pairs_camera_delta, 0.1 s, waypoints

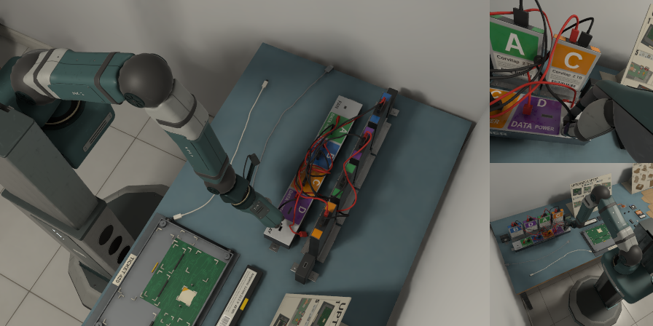R 85 136 1460, 29 17 94, 65 69 -32, 0, tips 11 37 125, 17 53 126, 6 45 63. Base. Camera 1431, -7 -44 -89

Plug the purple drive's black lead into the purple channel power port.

position x=+0 y=+1 z=+2 rotation rx=+0.1 ry=-0.1 rz=+0.0 grip=+1 thumb thumb_x=+4 thumb_y=+13 thumb_z=-4 index index_x=+1 index_y=-11 index_z=-4 middle middle_x=+0 middle_y=+0 middle_z=+1 | base forward=+0 left=+0 turn_left=+0.0
